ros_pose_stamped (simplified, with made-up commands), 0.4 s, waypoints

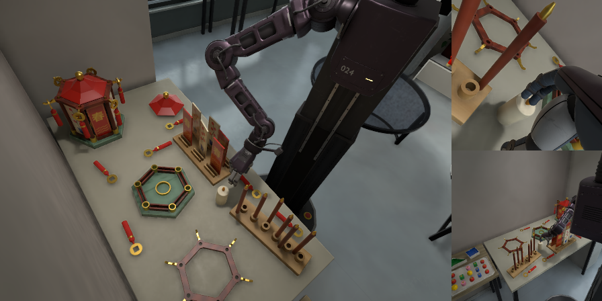R 353 -168 123, 0 0 -100, 99 -15 0, 56, tips 13 5 105, 20 74 105, 6 74 105, -8 34 55, -18 33 50. Base. Camera 853 -21 910, -57 -25 -78, -54 83 12
pose: {position: {x: 0.3531, y: -0.1676, z: 0.1230}, orientation: {x: 0.759, y: 0.651, z: 0.001, w: 0.001}}
gripper: {position: 0.0557}
thumb: {thumb_x: 0.0128, thumb_y: 0.0053, thumb_z: 0.1047}
index: {index_x: 0.0204, index_y: 0.0736, index_z: 0.1054}
middle: {middle_x: 0.0058, middle_y: 0.0736, middle_z: 0.1052}
ring: {ring_x: -0.0080, ring_y: 0.0341, ring_z: 0.0554}
little: {little_x: -0.0179, little_y: 0.0326, little_z: 0.0500}
base: {forward: 0.0000, left: 0.0000, turn_left: 0.000}

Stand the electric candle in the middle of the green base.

pose: {position: {x: 0.4081, y: -0.1942, z: 0.1255}, orientation: {x: 0.759, y: 0.651, z: -0.002, w: -0.003}}
gripper: {position: 0.0556}
thumb: {thumb_x: 0.0128, thumb_y: 0.0057, thumb_z: 0.1047}
index: {index_x: 0.0204, index_y: 0.0738, index_z: 0.1054}
middle: {middle_x: 0.0058, middle_y: 0.0737, middle_z: 0.1052}
ring: {ring_x: -0.0080, ring_y: 0.0341, ring_z: 0.0555}
little: {little_x: -0.0173, little_y: 0.0326, little_z: 0.0495}
base: {forward: 0.0001, left: 0.0000, turn_left: 0.000}
